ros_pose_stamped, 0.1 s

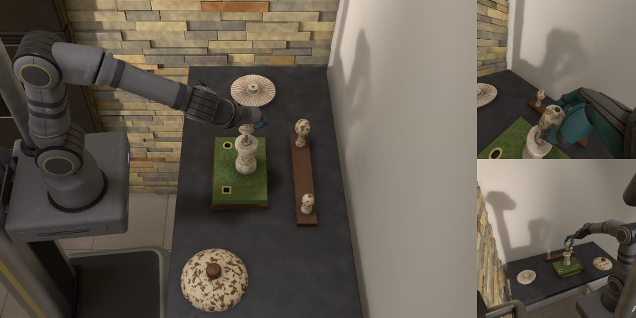R 493 41 217, 1 40 -92, 100 0 1, 28, tips 13 17 104, 21 58 105, 5 59 105. Base. Camera 383 -779 1134, 7 61 -79, 99 -11 0
pose: {position: {x: 0.4926, y: 0.0413, z: 0.2167}, orientation: {x: -0.693, y: -0.692, z: -0.146, w: 0.140}}
gripper: {position: 0.0285}
thumb: {thumb_x: 0.0130, thumb_y: 0.0173, thumb_z: 0.1043}
index: {index_x: 0.0207, index_y: 0.0582, index_z: 0.1054}
middle: {middle_x: 0.0051, middle_y: 0.0586, middle_z: 0.1050}
base: {forward: 0.0000, left: 0.0000, turn_left: 0.000}

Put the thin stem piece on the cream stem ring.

pose: {position: {x: 0.4921, y: 0.0413, z: 0.2106}, orientation: {x: -0.693, y: -0.692, z: -0.146, w: 0.141}}
gripper: {position: 0.0138}
thumb: {thumb_x: 0.0157, thumb_y: 0.0452, thumb_z: 0.0946}
index: {index_x: 0.0184, index_y: 0.0430, index_z: 0.1006}
middle: {middle_x: 0.0051, middle_y: 0.0465, middle_z: 0.1008}
base: {forward: 0.0000, left: -0.0001, turn_left: 0.000}
